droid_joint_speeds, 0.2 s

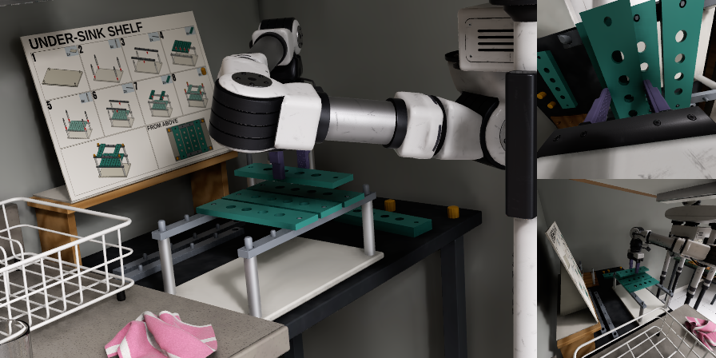R joints -62 100 75 122 73 97 117, 630 -7 1045, 0 -1 -100, 0 100 -1, 57. Torso joints 662. Base. Camera -320 1098 1406, 65 -72 -25, -75 -65 -9

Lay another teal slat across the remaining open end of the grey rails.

[-0.56, -0.05, 0.05, -0.02, 0.07, -0.01, 0.59, 0.57, -0.003, 0.000, 0.000, 0.00]
